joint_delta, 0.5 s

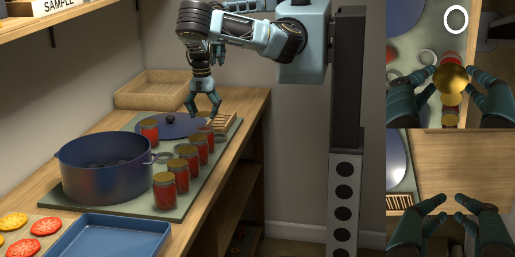R joints 95 77 -96 102 -89 88 -65, 449 -395 208, 0 0 -100, -1 -100 0, 13, tips 19 -14 131, 19 14 131, -19 14 131, -19 -14 131. L joints 117 36 -127 126 97 -61 81, 361 115 165, 0 0 -100, -100 0 0, 49, tips 18 33 131, 19 -33 131, -19 -33 131, -19 33 131. Torso joints 797. Base. Camera -148 1719 777, 30 -88 -37, -95 -30 -6

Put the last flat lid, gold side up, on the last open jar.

R499499499500499500501499t500500500m500499500r500500500 L424492488476427530519485t500498500i500504499m500503500r500497500 T501 B500500500
